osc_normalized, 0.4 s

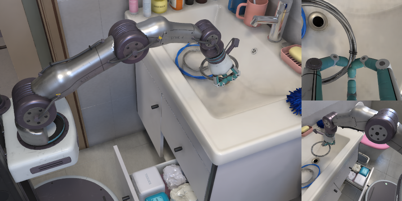R 657 -4 824, 45 -1 -89, -12 -99 -5, 4, tips 0 -14 110, 5 3 109, -5 3 109. Camera 122 -694 1572, 25 66 -71, 93 -37 -1

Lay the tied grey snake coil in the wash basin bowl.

[0.042, 0.015, -0.360, 0.003, 0.065, -0.001, 1.00, 0.000, 0.000, 0.000, 0.000, 0.000, 0.000, -0.006, 0.000, 0.001]
